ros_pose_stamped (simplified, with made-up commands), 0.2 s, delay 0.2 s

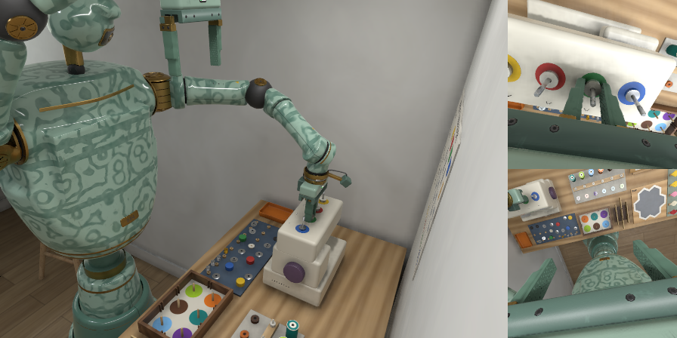R 382 11 712, 6 0 -100, 0 -100 0, 110. L 541 326 246, 0 0 -100, 1 -100 0, 22. Base. Camera 801 -520 847, -42 78 -46, 87 50 4
right_pose: {position: {x: 0.3819, y: 0.0109, z: 0.7122}, orientation: {x: 1.000, y: -0.002, z: 0.030, w: 0.001}}
right_gripper: {position: 0.1100}
left_pose: {position: {x: 0.5407, y: 0.3263, z: 0.2458}, orientation: {x: 1.000, y: 0.006, z: 0.002, w: 0.002}}
left_gripper: {position: 0.0222}
base: {forward: 0.0000, left: 0.0000, turn_left: 0.000}

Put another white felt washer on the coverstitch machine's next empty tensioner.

right_pose: {position: {x: 0.3815, y: 0.0108, z: 0.7123}, orientation: {x: 1.000, y: -0.002, z: 0.030, w: 0.000}}
left_pose: {position: {x: 0.5409, y: 0.3263, z: 0.2438}, orientation: {x: 1.000, y: 0.006, z: 0.002, w: 0.002}}
left_gripper: {position: 0.0372}
base: {forward: 0.0002, left: -0.0001, turn_left: 0.000}
